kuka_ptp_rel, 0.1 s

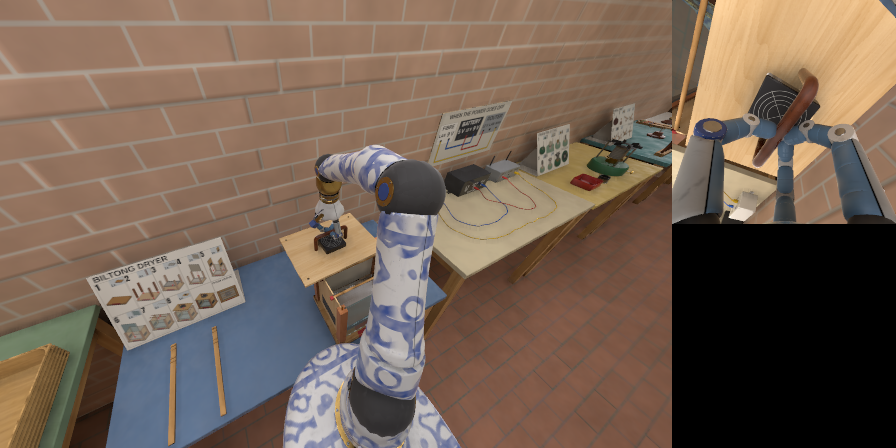R joints 44 27 38 94 -19 63 -4, 519 -131 1072, 3 -2 -100, 100 5 3, 7, tips 0 -17 132, 3 6 132, -7 7 131. Torso joints 585. Base. Camera 15 112 1617, 66 -35 -67, -47 -88 0

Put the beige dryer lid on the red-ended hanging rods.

PTP_REL {A1 4.01, A2 -3.23, A3 0.02, A4 4.27, A5 2.13, A6 -1.89, A7 -3.60}
GRIP(5.2)
